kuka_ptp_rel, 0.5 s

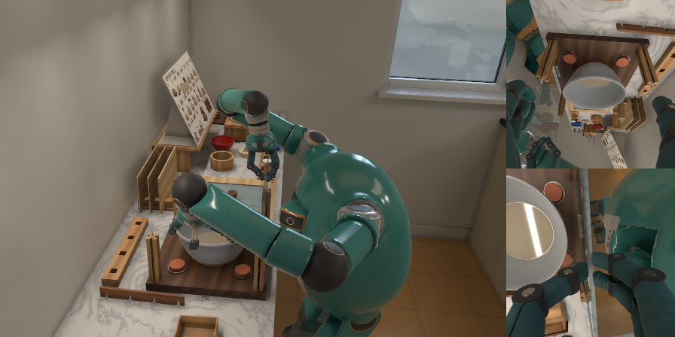R joints 112 52 -48 123 135 -102 -60, 219 -75 1185, -16 2 -99, -96 22 16, 0, tips 0 -9 145, 12 7 146, -12 7 146. L joints 102 83 -67 93 -41 90 29, 420 218 1191, -12 -55 -82, 98 -21 0, 126, tips 0 75 145, 12 -74 146, -12 -74 147. Torso joints 478. Base. Camera 442 1151 1847, -13 -88 -46, -99 13 3

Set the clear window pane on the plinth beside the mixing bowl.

R: PTP_REL {A1 -0.59, A2 1.55, A3 -0.27, A4 1.60, A5 -0.41, A6 1.53, A7 -0.76}
